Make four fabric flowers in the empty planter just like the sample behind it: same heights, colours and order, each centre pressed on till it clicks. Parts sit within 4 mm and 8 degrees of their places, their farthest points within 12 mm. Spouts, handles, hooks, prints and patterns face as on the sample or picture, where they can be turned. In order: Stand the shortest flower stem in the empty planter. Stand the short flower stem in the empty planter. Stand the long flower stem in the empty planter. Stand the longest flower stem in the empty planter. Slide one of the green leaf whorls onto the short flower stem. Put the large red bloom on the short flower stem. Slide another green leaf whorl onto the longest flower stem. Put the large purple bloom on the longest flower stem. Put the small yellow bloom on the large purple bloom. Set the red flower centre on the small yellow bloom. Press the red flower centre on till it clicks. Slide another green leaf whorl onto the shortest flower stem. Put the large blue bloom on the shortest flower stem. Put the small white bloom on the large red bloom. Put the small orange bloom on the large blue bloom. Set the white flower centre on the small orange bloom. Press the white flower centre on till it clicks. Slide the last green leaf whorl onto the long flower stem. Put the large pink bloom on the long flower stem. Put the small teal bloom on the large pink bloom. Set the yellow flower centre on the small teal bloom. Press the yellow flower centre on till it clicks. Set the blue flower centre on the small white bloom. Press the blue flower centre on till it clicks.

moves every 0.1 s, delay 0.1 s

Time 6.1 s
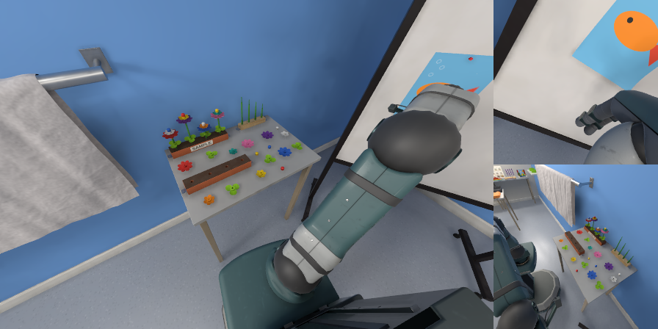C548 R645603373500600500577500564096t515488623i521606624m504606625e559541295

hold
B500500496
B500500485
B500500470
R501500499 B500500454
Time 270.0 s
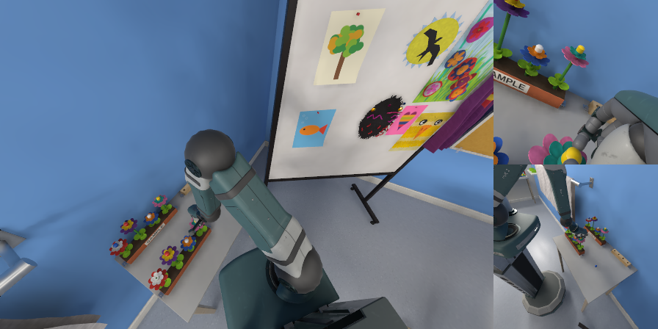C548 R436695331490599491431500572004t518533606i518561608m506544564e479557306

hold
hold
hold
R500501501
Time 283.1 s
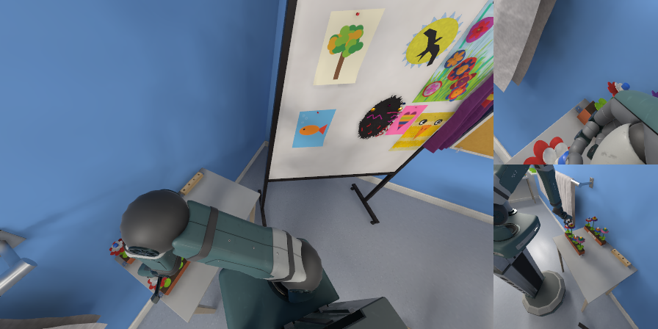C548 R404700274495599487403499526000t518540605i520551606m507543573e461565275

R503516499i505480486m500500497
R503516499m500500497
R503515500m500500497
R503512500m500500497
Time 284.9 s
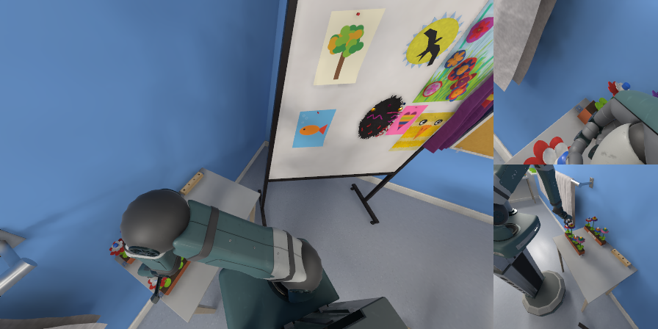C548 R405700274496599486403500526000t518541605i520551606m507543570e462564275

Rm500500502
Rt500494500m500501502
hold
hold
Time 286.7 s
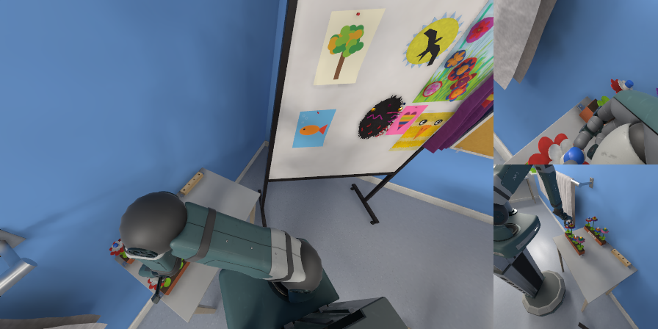C548 R405702274496599486403500526006t518532606i518563608m506544574e460566275

Ri500498499m500500499
Rt500501498i500498498m500500497
Rt500504498i500496498
Rm500500497
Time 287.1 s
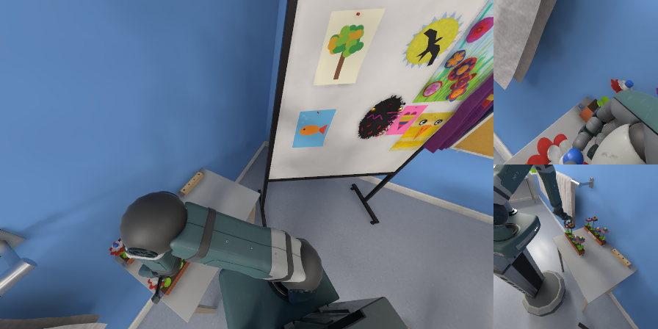C548 R405702274496599486403500526007t518531606i518561607m506544573e460566275

R501499500t501505498i501495498m500500497
R501498501m500500497
R501497501i501494498m500500497
R501498501t500505499m500500497
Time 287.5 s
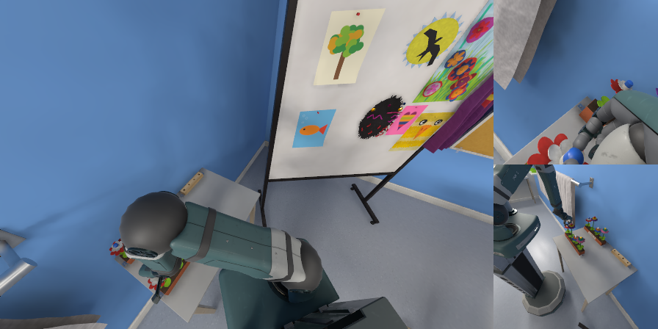C548 R405702274496599486403500526005t518532605i518561607m506544569e460566275

Rm500500497
hold
Rt500505498m500500497
hold
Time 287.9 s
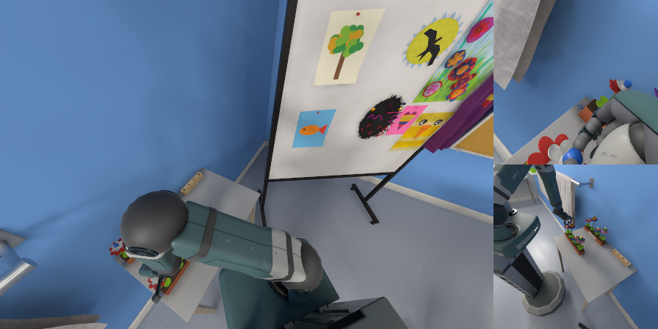C548 R405701274496599487403500526004t518532606i518560608m506544566e461565275

hold
Rm500501498
hold
hold
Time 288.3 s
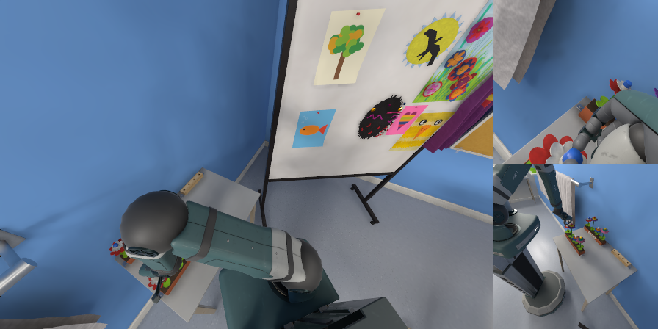C548 R405701274496599487403500526004t518533606i518560608m506544564e461565275

hold
hold
R500501500
hold
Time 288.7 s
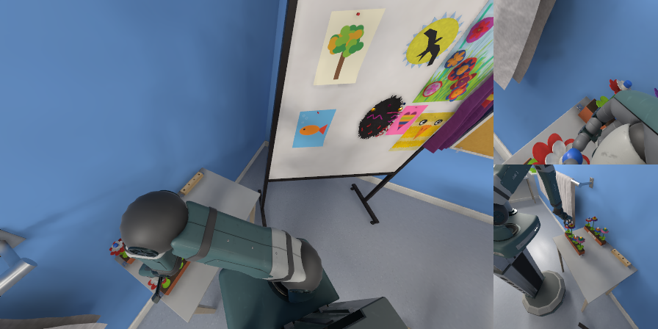C548 R405701274496599487403500526005t518532606i518560608m506545562e461565275

hold
hold
hold
hold
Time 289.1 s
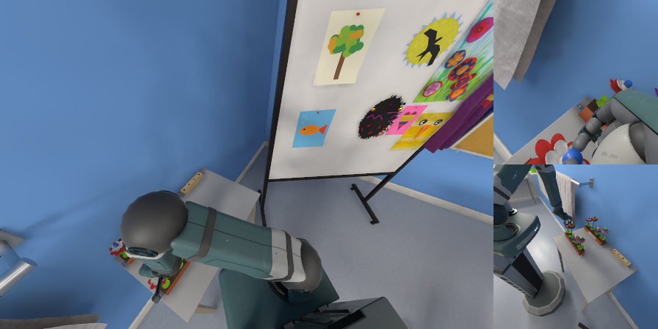C548 R405702274496599487403500526005t518532606i518560608m506545562e461566275

hold
Rt500502499i501497499
Rt500499500i500501500
Rt500497500i500502500
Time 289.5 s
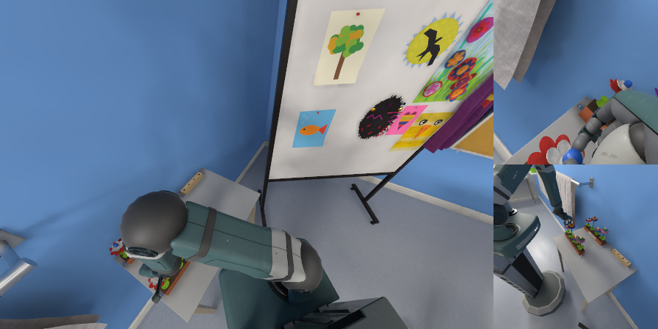C548 R405702274496599487403500526005t518532606i518560608m506545562e461566275

Rt500495501i499504499
Rt498488500i498512499m500499503
Rt498489501i498513500m500499506
Ri499509500m500500507
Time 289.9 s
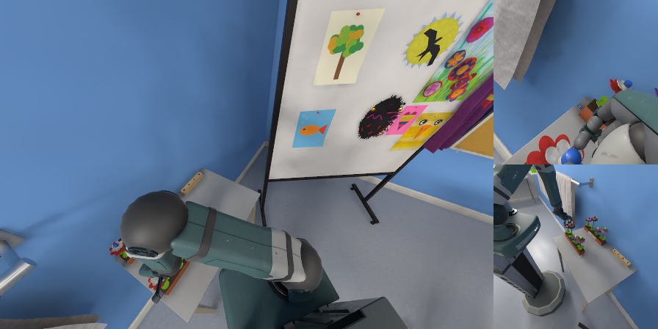C548 R405702274496599487403500526013t518527607i517565608m506545563e461566275

Rt500497500m500500506
Rm500500506
Rt500500499
R501496501m500500503
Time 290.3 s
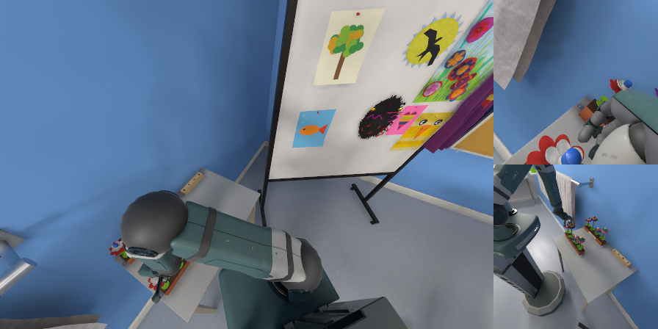C548 R405702274496599487403500526025t517519607i516574608m506544571e461566275

R501490501
R504480507500502500500m500500501
R509472515500504500500
R514466523500506500500
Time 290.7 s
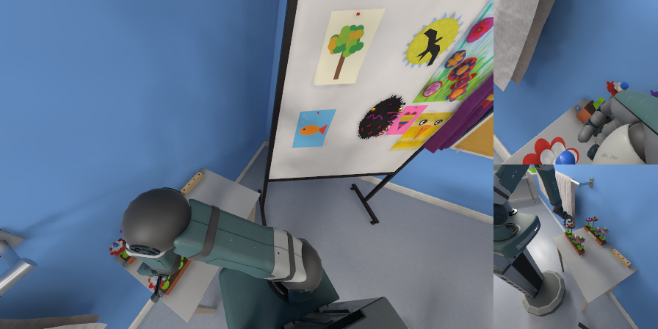C548 R406698275496599487404500527025t517519606i516574608m506544574e463562276

R517463529500507500500
R519463533500508500500
R521465535500509500500
R522466536500510499500
